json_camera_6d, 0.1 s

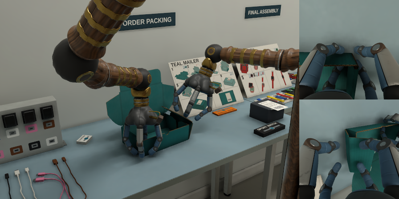R 168 58 1272, -40 91 11, -90 -41 15, 76, tips 0 -48 179, 49 1 179, 0 48 179, -48 0 179. L -26 200 1123, 3 99 15, -12 15 -98, 41, tips 0 31 179, 31 0 179, 0 -29 178, -30 0 179. Base. Camera 590, -4 -94 -34
{"right": {"position": [0.168, 0.058, 1.272], "rotation": [-0.184, 0.042, -0.982, -0.899, -0.412, 0.151], "gripper": 0.076, "thumb": [0.000, -0.048, 0.179], "index": [0.049, 0.001, 0.179], "middle": [0.000, 0.048, 0.179], "ring": [-0.048, 0.000, 0.179]}, "left": {"position": [-0.026, 0.200, 1.123], "rotation": [0.993, -0.010, -0.118, -0.115, 0.148, -0.982], "gripper": 0.041, "thumb": [0.000, 0.031, 0.179], "index": [0.031, 0.000, 0.179], "middle": [0.000, -0.029, 0.178], "ring": [-0.030, 0.000, 0.179]}, "base": [0.000, 0.000, 0.000]}

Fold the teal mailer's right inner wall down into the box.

{"right": {"position": [0.168, 0.058, 1.273], "rotation": [-0.186, 0.046, -0.981, -0.899, -0.412, 0.151], "gripper": 0.076, "thumb": [0.000, -0.047, 0.179], "index": [0.050, 0.000, 0.180], "middle": [0.000, 0.048, 0.179], "ring": [-0.048, 0.000, 0.179]}, "left": {"position": [-0.025, 0.206, 1.123], "rotation": [0.993, -0.013, -0.121, -0.118, 0.137, -0.984], "gripper": 0.062, "thumb": [0.000, 0.032, 0.179], "index": [0.031, 0.000, 0.179], "middle": [0.003, -0.051, 0.186], "ring": [-0.031, 0.000, 0.179]}, "base": [0.000, 0.000, 0.000]}
